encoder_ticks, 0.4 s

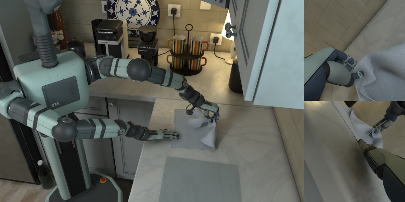R joints 80 -24 66 66 15 19 -77, 383 341 901, 11 29 -95, 33 89 31, 25, tips 46 87 63, 23 120 81, 4 129 85, -15 122 82. L joints 113 2 -59 102 -24 25 39, 481 576 998, 17 18 -97, -63 -74 -24, 0, tips 15 -33 103, 18 -49 104, 3 -39 106, -11 -38 103. Torso joints 790. Camera 1119 -231 1845, -66 46 -59, 58 82 0
2957,1770,2800,2799,2222,2265,1168,25,46,87,63,23,120,81,4,129,85,-15,122,82,3336,2074,1381,3208,1779,2338,2495,0,15,-33,103,18,-49,104,3,-39,106,-11,-38,103,790

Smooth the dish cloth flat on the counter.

2945,1770,2802,2791,2220,2266,1155,25,46,87,63,23,120,82,3,129,86,-15,122,82,3335,2075,1381,3207,1779,2337,2495,0,13,-36,102,18,-48,104,4,-35,103,-11,-38,103,790
